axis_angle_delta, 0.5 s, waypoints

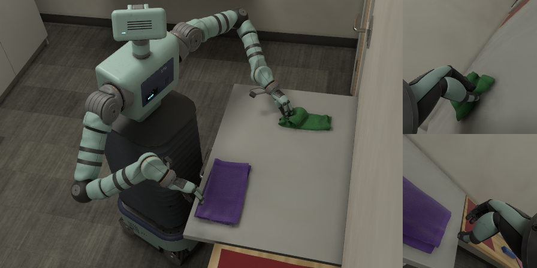R 483 -269 900, 29 6 -95, 94 19 30, 31, tips 13 18 105, 18 61 105, 3 61 105. L 486 338 800, 43 -10 -90, -87 21 -44, 4, tips 13 -27 106, 19 -44 106, 3 -44 107. Base. Camera 1234 -985 2320, -47 50 -73, 79 61 -10

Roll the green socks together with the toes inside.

right position: 0.0 0.0 0.0; rotation: -0.14 -0.18 -0.97 0.3; gripper: 3.0; thumb: 0.0 0.0 0.0; index: 0.0 0.0 0.0; middle: 0.0 0.0 0.0
left position: 0.5 0.2 1.0; rotation: 0.17 0.97 0.17 5.7; gripper: 0.0; thumb: 0.5 -4.1 -2.1; index: -0.4 2.4 -1.3; middle: 0.1 1.6 -0.9
base: 0.0 0.0 0.0
